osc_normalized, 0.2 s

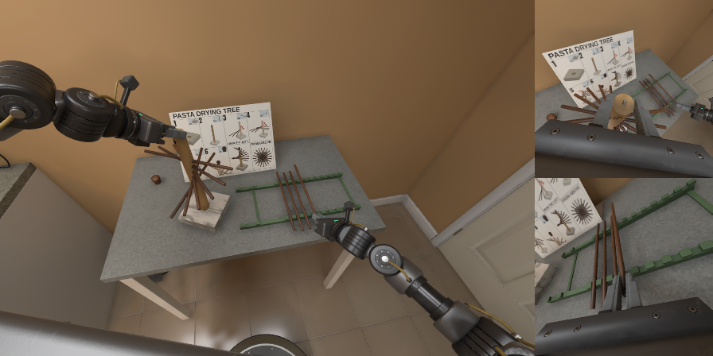R 580 -112 50, 70 44 -57, 33 -90 -28, 9. L 574 322 391, 69 -33 -64, -43 -90 0, 35. Base. Head 8 48. Camera 129 11 745, 66 9 -74, 14 -99 0

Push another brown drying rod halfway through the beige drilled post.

[0.029, 0.035, 0.166, -0.030, -0.054, 0.151, 1.00, 0.000, 0.000, 0.000, 0.000, 0.000, 0.000, 0.99, 0.000, 0.000, 0.000, 0.000, 0.000]
